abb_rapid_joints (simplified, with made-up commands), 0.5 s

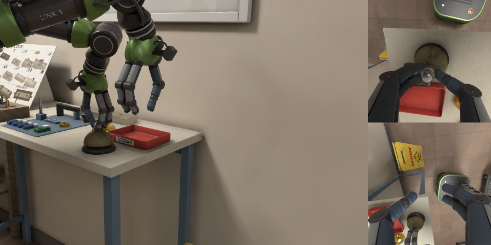R joints 25 -3 112 20 -80 147, 456 -364 1054, -7 -1 -100, -98 -16 7, 45, tips 0 -31 146, 12 30 146, -12 30 146. L joints -42 33 46 -22 -105 -42, 497 -114 957, 2 -10 -99, -12 99 -11, 15, tips 0 16 144, 12 -15 145, -12 -17 146. Torso joints 836. Base. Camera 12 -927 1196, 70 68 -24, 70 -71 4
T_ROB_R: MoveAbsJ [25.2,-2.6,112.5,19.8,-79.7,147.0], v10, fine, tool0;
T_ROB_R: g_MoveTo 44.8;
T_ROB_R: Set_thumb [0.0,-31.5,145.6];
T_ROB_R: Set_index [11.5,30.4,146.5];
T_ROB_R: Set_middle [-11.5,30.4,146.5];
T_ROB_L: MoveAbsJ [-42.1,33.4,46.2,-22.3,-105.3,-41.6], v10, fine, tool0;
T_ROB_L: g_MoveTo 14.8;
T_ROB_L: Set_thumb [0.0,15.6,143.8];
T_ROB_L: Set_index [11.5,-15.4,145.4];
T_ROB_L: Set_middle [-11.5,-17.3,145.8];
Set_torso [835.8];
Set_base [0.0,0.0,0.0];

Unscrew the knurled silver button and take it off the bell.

T_ROB_R: MoveAbsJ [25.2,-2.6,112.5,19.8,-79.8,147.1], v10, fine, tool0;
T_ROB_R: g_MoveTo 45.4;
T_ROB_R: Set_thumb [0.0,-31.4,144.8];
T_ROB_R: Set_index [11.5,30.8,146.2];
T_ROB_R: Set_middle [-11.5,30.8,146.2];
T_ROB_L: MoveAbsJ [-37.6,36.4,40.8,9.1,-110.0,15.5], v300, fine, tool0;
T_ROB_L: g_MoveTo 0.4;
T_ROB_L: Set_thumb [0.0,-9.3,131.0];
T_ROB_L: Set_index [11.5,5.1,136.7];
T_ROB_L: Set_middle [-11.5,4.0,136.7];
Set_base [0.1,0.1,0.0];
